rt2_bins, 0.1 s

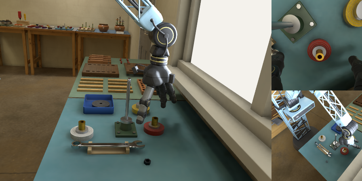R 798 4 89, 0 0 -100, 64 77 0, 152, tips 0 -90 177, 30 125 156, 0 88 179, -30 122 159. Camera 617 -749 441, 14 93 -34, 99 -12 8

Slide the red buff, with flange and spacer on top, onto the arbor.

0 128 128 128 128 128 128 0 128 127 128 128 128 128 128 128 128 128 128 128
